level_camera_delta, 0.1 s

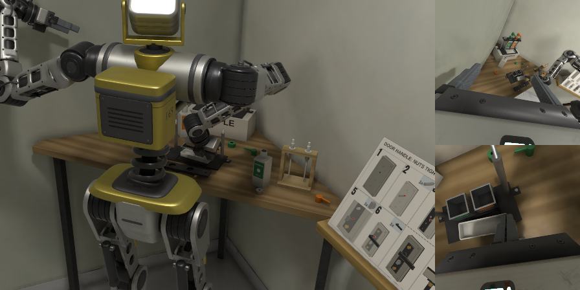R 11 798 1481, 27 81 52, 89 0 -46, 1. L -481 401 1611, 81 44 38, 52 -25 -81, 110. Base. Camera 848, 2 45 89, 100 -5 0

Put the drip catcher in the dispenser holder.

R491504522501488500499 B500500500
